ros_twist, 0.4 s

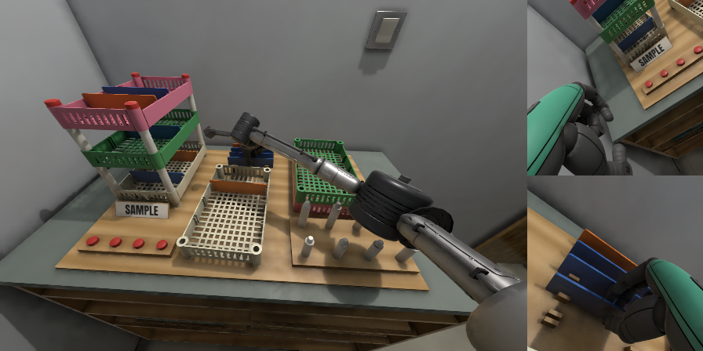R 678 -20 923, 12 -3 -99, 97 -22 12, 6, tips 15 36 124, 24 58 125, 6 57 125, -10 41 66, -22 39 59. L 227 445 1112, 0 0 -100, -99 15 0, 19, tips 17 -23 107, 17 -71 107, 7 -44 74, -10 -40 66, -21 -39 60. Base. Camera 148 -9 1296, 76 -9 -64, -10 -99 1

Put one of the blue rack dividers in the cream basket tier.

right_twist: {linear: {x: -0.006, y: 0.002, z: 0.060}, angular: {x: 0.00, y: 0.00, z: 0.00}}
right_gripper: {position: 0.000}
right_thumb: {thumb_x: 0.000, thumb_y: 0.010, thumb_z: 0.000}
right_index: {index_x: 0.000, index_y: -0.014, index_z: 0.000}
right_middle: {middle_x: 0.001, middle_y: -0.011, middle_z: 0.000}
right_ring: {ring_x: 0.000, ring_y: 0.000, ring_z: 0.000}
right_little: {little_x: 0.000, little_y: 0.000, little_z: 0.000}
left_twist: {linear: {x: 0.000, y: 0.000, z: 0.000}, angular: {x: 0.00, y: 0.00, z: 0.00}}
left_gripper: {position: 0.019}
left_thumb: {thumb_x: 0.000, thumb_y: 0.000, thumb_z: 0.000}
left_index: {index_x: 0.000, index_y: 0.000, index_z: 0.000}
left_middle: {middle_x: 0.000, middle_y: 0.000, middle_z: 0.000}
left_ring: {ring_x: 0.000, ring_y: 0.000, ring_z: 0.000}
left_little: {little_x: 0.000, little_y: 0.000, little_z: 0.000}
cmd_vel: {linear: {x: 0.000, y: 0.000}, angular: {z: 0.000}}
